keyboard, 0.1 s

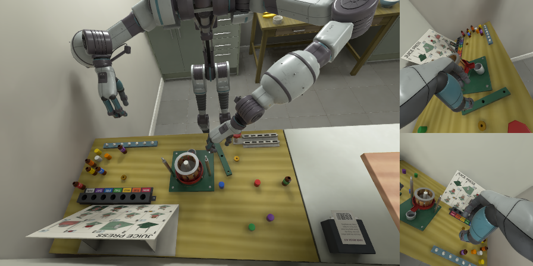R -394 530 514, 0 100 -4, -2 -3 -100, 41, tips 21 27 153, 34 89 154, 9 88 155. L 3 751 427, 0 100 -1, 95 0 32, 45, tips 21 -26 153, 34 -91 155, 9 -91 154. Base. Camera 899, -10 82 56, 99 13 0

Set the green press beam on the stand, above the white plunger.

R> x1 L> d2 f17 e1 x1
